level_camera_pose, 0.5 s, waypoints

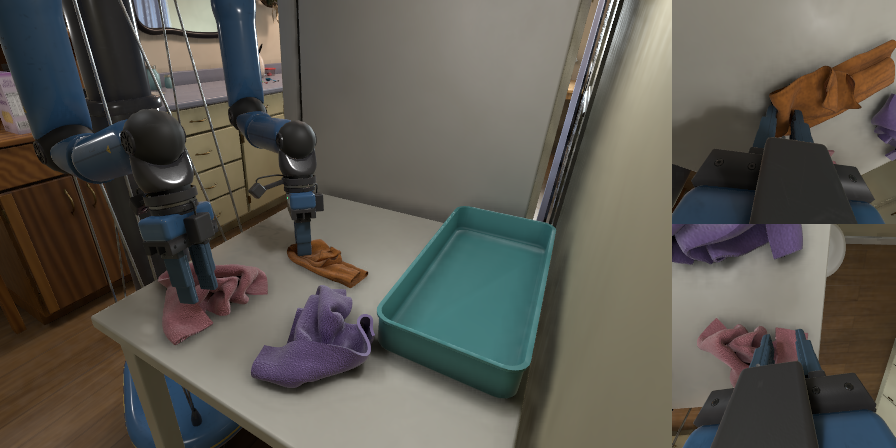R -207 339 457, 16 97 -17, -37 -10 -92, 33. L -68 402 686, 4 98 -19, 21 -20 -96, 24. Base. Camera 1218, 0 45 89, 100 0 0
R448585364516597483463490408033 L483600421504598481521480404024 B500500500

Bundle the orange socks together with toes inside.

R449585364515597483463490408033 L484602418505598480521479404008
